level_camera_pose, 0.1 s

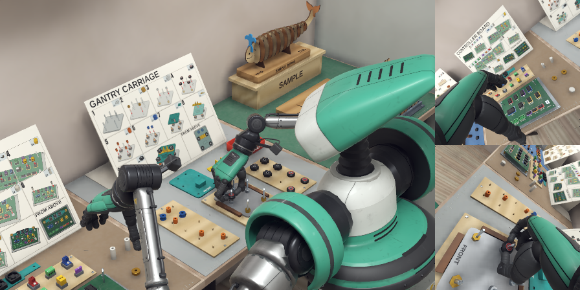R 23 1196 1618, 0 100 0, -76 0 -65, 10, tips 18 29 106, 18 64 108, 6 44 65, -10 41 58, -21 40 53. L -216 949 1169, 0 100 0, 73 0 -68, 96, tips 15 12 123, 21 -106 124, 4 -106 125, -13 -107 122, -28 -104 102. Base. Camera 2065, -1 53 85, 100 1 0
R506799654500600500424500435010t500500500i500500500m500500500r500500500l500500500 L446737542500600500573500432096t500500500i500500500m500500500r500500500l500500500 B500500500

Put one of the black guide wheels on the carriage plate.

R506801654500600500424500435008t500501500i500499500r500499501l500500501
